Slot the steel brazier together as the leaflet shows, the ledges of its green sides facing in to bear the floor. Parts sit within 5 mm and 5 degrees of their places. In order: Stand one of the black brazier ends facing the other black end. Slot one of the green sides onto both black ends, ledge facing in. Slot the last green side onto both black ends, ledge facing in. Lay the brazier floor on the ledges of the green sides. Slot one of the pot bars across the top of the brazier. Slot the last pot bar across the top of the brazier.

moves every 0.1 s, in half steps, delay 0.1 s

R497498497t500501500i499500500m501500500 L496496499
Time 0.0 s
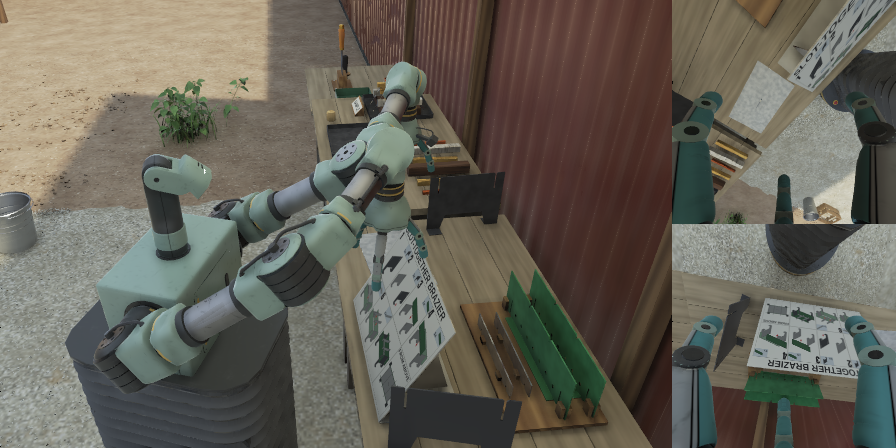C533 R523665480500600500525500597142t500418647i571541647m429541647e482631428 L540668577500600500475500403142t500582647i571459647m429459647e509634518

R498506485t500509500i492496500m508496500
R500516467t500512500i490494500m510494500
R506534435500498500500t500511500i491494500m509494500
R515552407500496500500t500508499i491495499m509495499
R527568383500494500500t500506500i491495500m509495500
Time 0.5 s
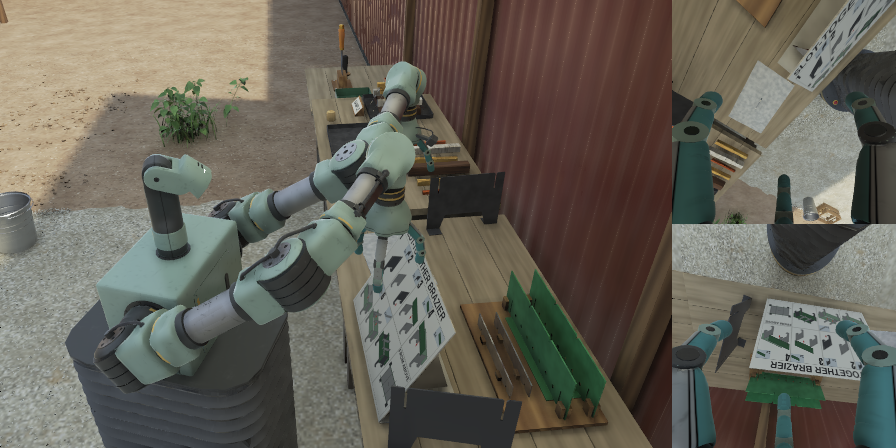C533 R524667476500600500525500597125t500430647i561535647m439535647e483633424 L539668577500600500475500403142t500582647i571459647m429459647e509634519

R542580372500492500500t500505500i491495500m509495500
R558588374500492500500t500506500i490494500m510494500
R576592383500490500500t500507500i490494500m510494500
R592592395500490500500t500508500i490494500m510494500 L498498500
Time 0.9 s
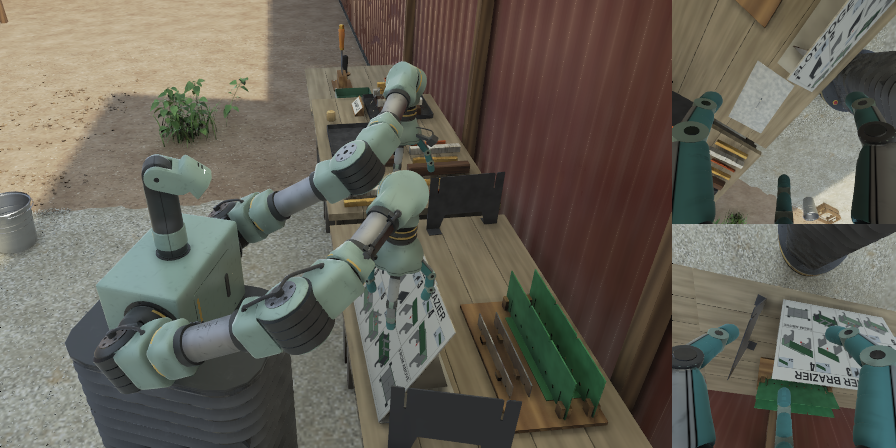C533 R529678459500600500522500598103t500437647i550529647m450529647e484640409 L540668576500600500475500403142t500582647i571459647m429459647e509634519

R607592407t500508500i490494500m510494500
R612594422500492498500t500508500i490494500m510494500
R610598438t500508500i490494500m510494500
R589596458t500508500i489494500m511494500
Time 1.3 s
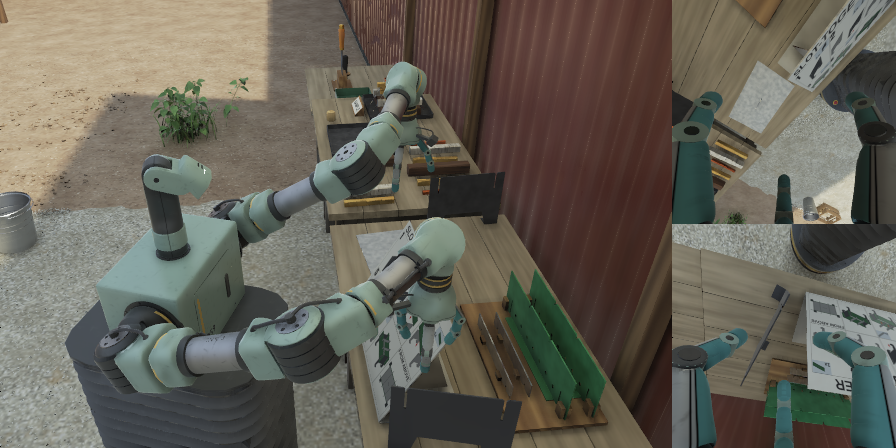C533 R544692444499600501517500598078t500447647i538522647m462522647e488649405 L540668577500600500475500403142t500582647i571459647m429459647e509634519

R560590474499498498500t500511500i489494500m511494500
R532570487t500512500i489494500m511494500
Rt500512500i490494500m510494500
Rt500512500i495497500m505497500
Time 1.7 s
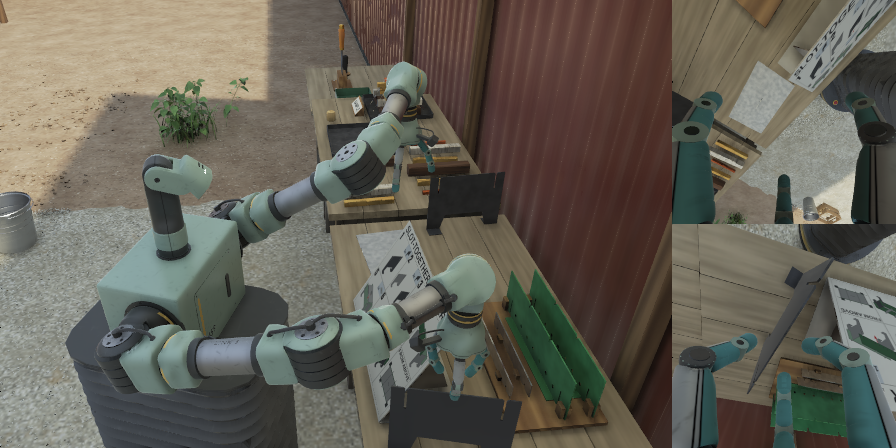C533 R556706439500600500515500599051t500459647i526515647m474515647e492658410 L540668577500600500475500403142t500582647i571459647m429459647e509634519

Rt500513500i496497500m504497500
Ri499499500m501499500
Rt500507497i488493495m512493495
Rt500504500i499499500m501499500
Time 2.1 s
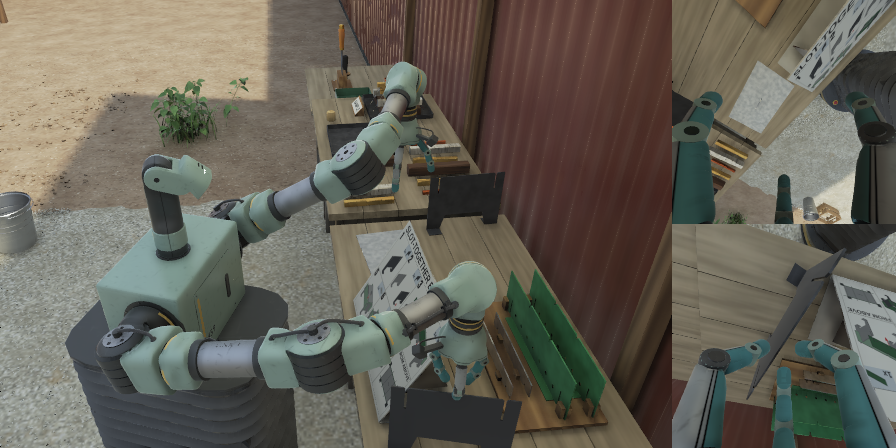C533 R557709439500600500516500599031t500474647i520511647m480511647e493660410 L540668577500600500475500403142t500582647i571459647m429459647e509634519

Rt500506498i493496497m507496497
Rt500511496i489494494m511494494
R492496498t500500501i503502501m497502501
hold
